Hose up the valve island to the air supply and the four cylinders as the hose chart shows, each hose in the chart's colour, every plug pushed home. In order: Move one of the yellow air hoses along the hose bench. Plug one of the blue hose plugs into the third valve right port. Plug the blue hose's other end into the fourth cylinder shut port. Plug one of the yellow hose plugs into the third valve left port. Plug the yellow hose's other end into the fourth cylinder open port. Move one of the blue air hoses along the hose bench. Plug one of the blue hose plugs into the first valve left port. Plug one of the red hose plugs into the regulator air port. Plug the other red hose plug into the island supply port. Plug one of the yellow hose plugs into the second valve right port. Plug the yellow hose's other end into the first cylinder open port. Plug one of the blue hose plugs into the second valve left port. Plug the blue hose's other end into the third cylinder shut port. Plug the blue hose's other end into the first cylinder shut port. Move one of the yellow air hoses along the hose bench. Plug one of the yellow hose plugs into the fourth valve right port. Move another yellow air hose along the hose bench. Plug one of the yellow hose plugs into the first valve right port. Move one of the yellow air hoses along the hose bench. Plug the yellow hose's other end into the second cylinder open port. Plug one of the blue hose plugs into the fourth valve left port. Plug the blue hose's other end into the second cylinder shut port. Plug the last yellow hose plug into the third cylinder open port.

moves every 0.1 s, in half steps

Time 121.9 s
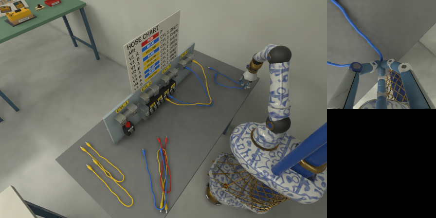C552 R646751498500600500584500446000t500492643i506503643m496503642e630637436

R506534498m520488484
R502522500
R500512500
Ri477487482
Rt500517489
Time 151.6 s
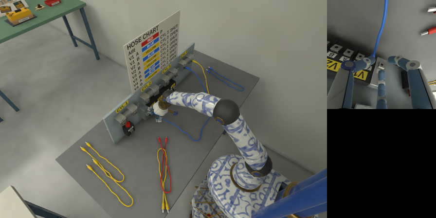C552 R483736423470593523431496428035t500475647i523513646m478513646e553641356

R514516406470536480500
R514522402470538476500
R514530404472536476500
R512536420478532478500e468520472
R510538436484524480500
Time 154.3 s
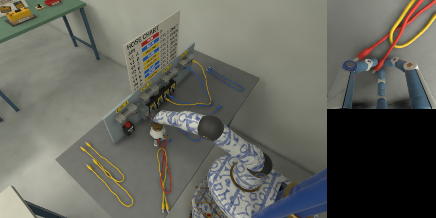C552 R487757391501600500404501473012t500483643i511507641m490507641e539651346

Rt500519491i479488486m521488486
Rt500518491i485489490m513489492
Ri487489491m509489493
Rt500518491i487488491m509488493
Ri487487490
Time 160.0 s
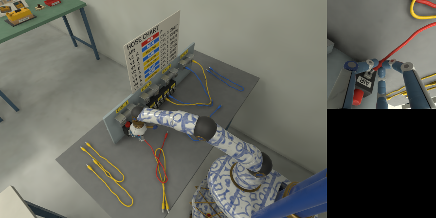C552 R458742391488599509455503411007t500484643i507505641m492505642e535657349

hold
hold
R498498504500498502500
R494500508502498502500
R492502510i495484492m503485494
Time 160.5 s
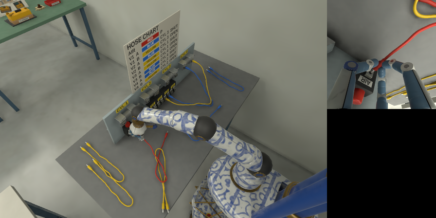C552 R457743392487599510455503411007t500484643i507505641m492505642e534657350

R490506506
R490506504
R490506504
R492502504
R496502504
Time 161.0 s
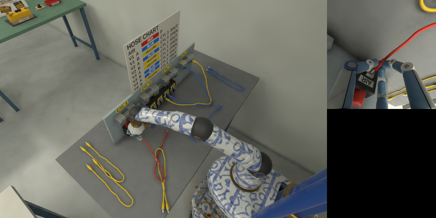C552 R455744394488599510455504411007t500484643i507505641m492505642e532660351

R496500502500500502500
R498498502
R498494502502500502500
R498494502
R498492504502500502500t500522486m503484493
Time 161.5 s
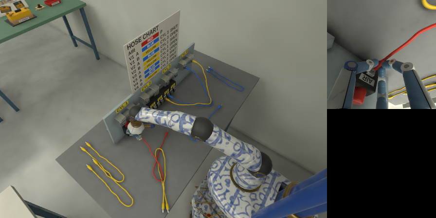C552 R454743394486598511455504411007t500484643i508505641m492505642e533660351

R498492504t500519491i483489487m518489486
R498494502502500502500
hold
hold
hold
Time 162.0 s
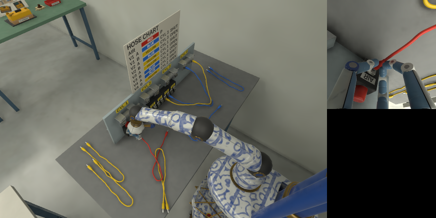C552 R454743394486598512455504411006t500485644i507507641m495507642e533660351

R498500502504500506500
R496500502508500510500
R496500504510500512500e508482478
R494500506510500512500
R492500508506500508500
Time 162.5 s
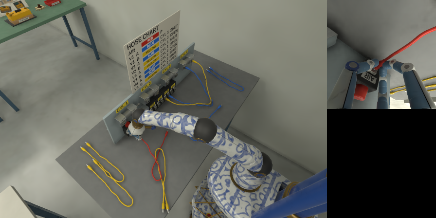C552 R453743395477596518455506411006t500485644i507507642m495507642e534657348

R488498510
R486498512
R484498512
hold
hold
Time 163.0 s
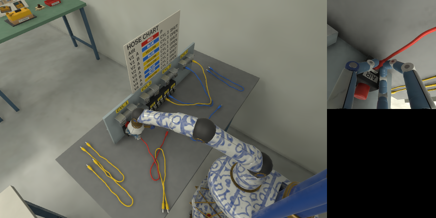C552 R452743396477596518454506411007t500485644i508507642m496508641e533658348

R498498502
R502498498
R502498498t500520489i481486485m515485486
R502498500
Rt500518491i484487488m513487488
Rt500513494i489490493m508489493
hold
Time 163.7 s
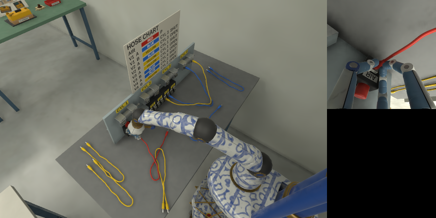C552 R452743396477596518455506411007t500484645i506507642m495507643e534657348

Rm509489492
Rt500507497i495495496m505495496
R500500500t500501500i500500499m501500500
Rt500499500i501501500m500501500
R502498500t500499499i501501500m499501500
R504494496t500498499i502501500m498501499
R510486492t500498500i502501500m498501500
R518482490498504500500t500494501i508503502m490504502
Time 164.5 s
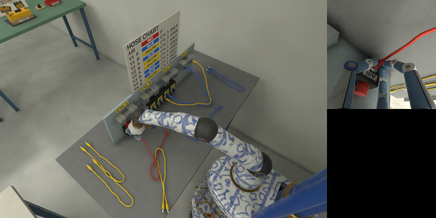C552 R453741395477595518455506411012t500481645i509509642m493509643e535655347

R530478490496510500500t500494501i510503503m488504503
R544480492492522500500t500495501i510503503m489503503
R556482496488536498500t500497501i507502502m493502502
R568490506482552498500m496501501
R576500518478566498500i503500501
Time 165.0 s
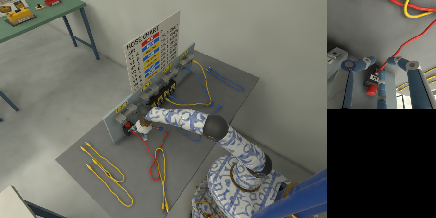C552 R466737394481597515432498427033t500475646i521513646m479513646e542646344

R582508526476578496500i502500501m498500500
R582512528476584492500e506494502
R580514530480584492500e500500502
R576518530482580490500e498504506
R570524526486572490500
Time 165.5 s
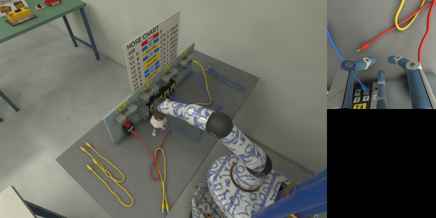C552 R488741401493600505400494495035t500475646i522513647m477513646e545644346

R556532522490560490500
R538534514492542492500
R526532510496526496500
R514526506498514498500
R504518502
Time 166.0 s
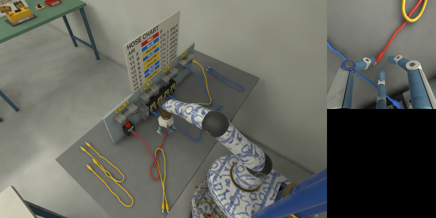C552 R498749405499600500405499532035t500475646i522513647m477513646e543647348

R500512500
hold
hold
hold
R496506500500504500500
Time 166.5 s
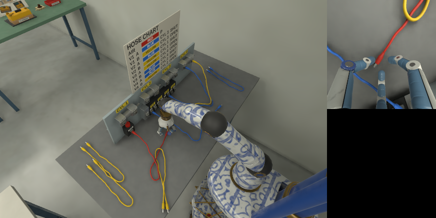C552 R498751405500600500405500532035t500475646i522513647m477513646e542648349

R494512500500506500500
R494520500500504500500
R496524502500502500500
R498520500500502500500
R498514500
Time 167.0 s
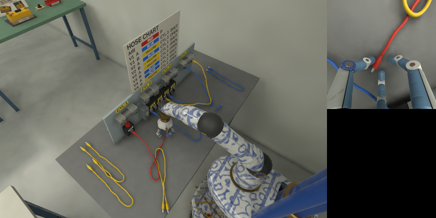C552 R497756405500600500406500535035t500475646i522513647m477513646e539651350

hold
R500504500
Ri500501500
Rm500501501
Rt500496500i503503500m497502501
R502502498t500494500i504504500m496503501
R504502498t500494500i505503500m495504501
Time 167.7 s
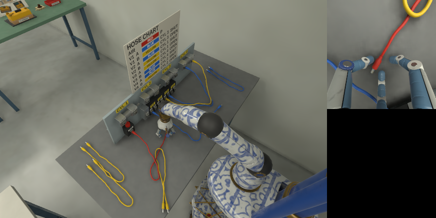C552 R497756405500600500406500535039t500471646i524515646m477513646e539651350

Ri503501500m494503501
R502502500t500500501i501500500m494503501
Rt500501500i499499500m498500501
Rt500506498i493496498m507496498
Rt500512496i485491495m516490494
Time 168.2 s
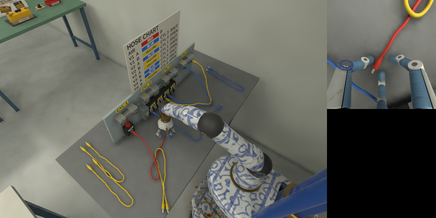C552 R498756405500600500406500535037t500473645i523513645m478513645e540651349

R502502498t500519493i477487489m525485488
R504502498500498500500t500521491i475486485m525485485
R504502496t500513495i486492492m514491492
R504504496500498500500t500507498i497496499m502495500
Rt500500502i506499504m492498505
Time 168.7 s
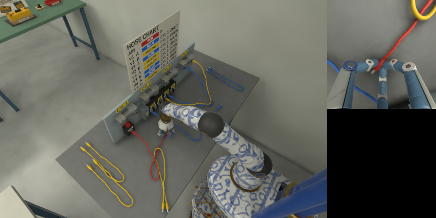C552 R498757404500600500406500534008t500483643i508507640m495507640e540650349

Rt500495503i512502506m487502506
Rt500494502i512503505
Rt500495502i508503503
Rt500497502i502502501m498501501
R500506500t500506498i491496496m509495496
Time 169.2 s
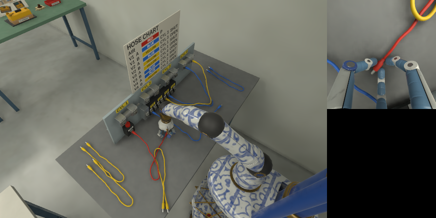C552 R498756404500600500406500534021t500480645i517509645m485508645e540650349

R500508500t500514494i481490490m519490489
Rt500520490i475486484m525486483
Ri483489488m518487486
Rt500520490i485489489m512487490
Rt500519490
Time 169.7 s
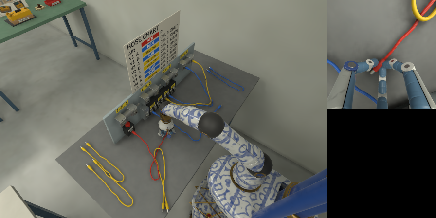C552 R499757404500600500406500534007t500483644i508506641m495506641e540650349

R498508500i485488489m512486490
hold
R498510500
R498512500i486487489m511485490
R498514500
R498516500
Ri483489487m516488487
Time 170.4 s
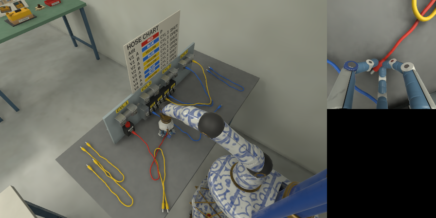C552 R499757404500600500406500534006t500483643i508506642m495506641e540650349

hold
hold
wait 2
R496514502
R496506502
R498494500
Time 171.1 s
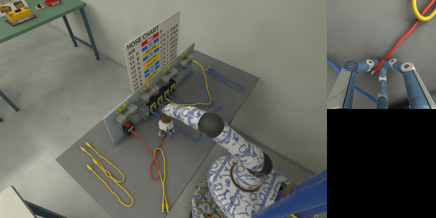C552 R499757404501600500406501534006t500483644i508506642m496506641e540651349

R498486500
R500476500t500517492i485490489m513489489
R500472500t500512495i490493494m508492494e506490490
R500470500
R500470500
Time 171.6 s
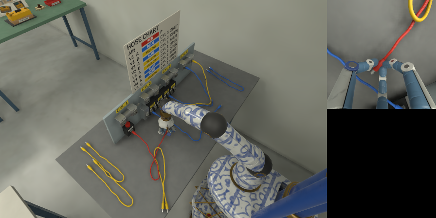C552 R498750404500600500406500534007t500483645i508506642m496506641e542648348

R500474502
R500484500
hold
R500500500
hold
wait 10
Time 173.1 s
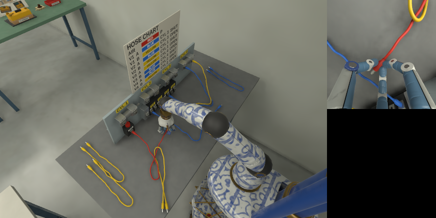C552 R498747404500600500406500534007t500483645i508506642m496506641e543647347

R500494500500498500500
R500488502500494500500
R498484504500486500500t500513493m507492494
R494480506502478502500
R490478508502466502500
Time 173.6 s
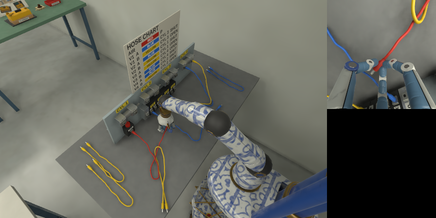C552 R497743405499600501402499521007t500483644i508506642m495506641e544645348

R488478510502456502500
R484482516504448504500t500514492i489492492m509491493
R480486518504442504500t500516491i486490490m511489491
R480490520506440504500t500518489i483489487m514488488
R480492520506440502500t500519489i482488486m515487487e500504514
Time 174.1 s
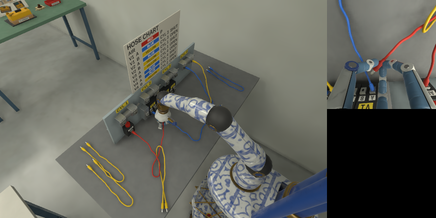C552 R492739410495600504405497469006t500484644i507507642m495506641e547645352

R480490520506440502500e498506514
R478490520508438502500
R480492520508440502500
R480494520506444502500
R480502520506454502500
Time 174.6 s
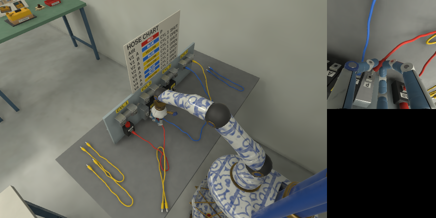C552 R487738415492599506436500423006t500484644i507506642m495506641e546646357

R478508520506462502500
R478514518504474500500t500517491i486490489m513489490
R480518516502484500500t500513494i491493494m508492495
R484518514502492502500
R488516510m508492494
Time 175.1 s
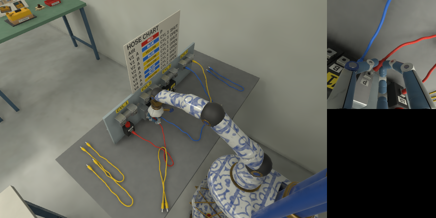C552 R481742420490599507451502413007t500484645i507507642m495507642e544652363

R490514506t500513493i491492493
R494508504
R498502502
hold
R500500500
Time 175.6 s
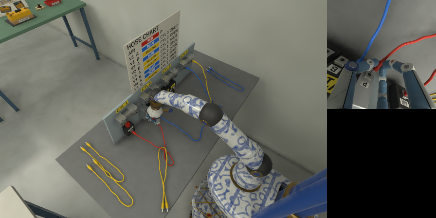C552 R480743420490599508451502413007t500484644i507507642m495507642e542653364

hold
hold
R498496504
R498494510
R496498510
R492504506
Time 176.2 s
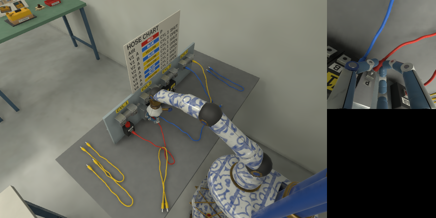C552 R479743422490599508451502413007t500484644i507507642m495507642e542654365

R490506504
R490506504
R492502504
R494500502
R496498502502500502500
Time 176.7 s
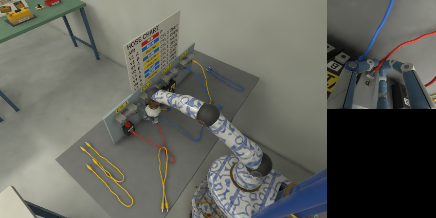C552 R477744423490599508451502413007t500484644i508507642m495507642e540657366

Rt500514492i490492493m510491492
R498494504502498502500t500516490i487490490m513489489
R496494506502498502500t500518489i485488488m515488487
R494492506502500502500t500519489i483487487m516487487
R492492506502500504500i483487486
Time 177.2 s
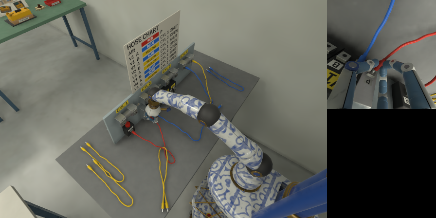C552 R477743423489599509451502413006t500485644i508507642m496507642e541656365

hold
R494494506
Rm515486486
hold
hold
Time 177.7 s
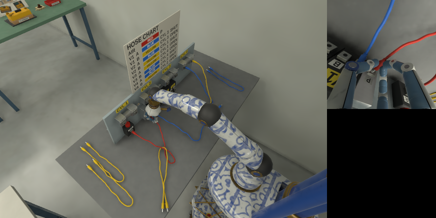C552 R477743423488599509451502413006t500485644i508507642m497507642e541656365

R498496502
R504496498
R508496494
R510498492502500500500t500517490i485489488m513487487
R510496492t500512494i491492493m508491493
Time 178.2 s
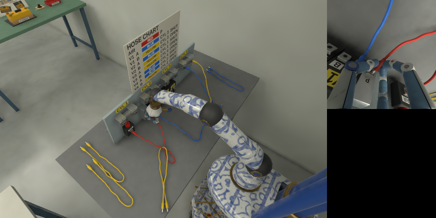C552 R479743422487599510451502413006t500485644i508507642m496507642e543653364

R510496494
R506496496
hold
hold
hold
R500502504498502498500
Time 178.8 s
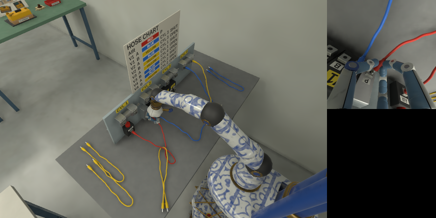C552 R480742421488599510451503413007t500484644i508507642m496507642e543652363

R500504506498506498500
R496506506
R492506504
R490506504
R490506504
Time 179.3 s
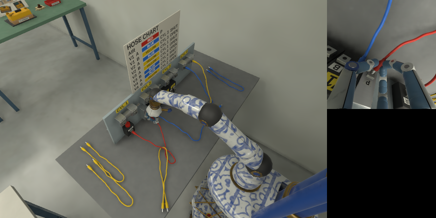C552 R478744422489599509448502414007t500484644i508507642m496507642e542655364

R492502504
R496500504m508492493
R498498504500500502500
hold
R496496504502500502500t500514492i487490490m510491492
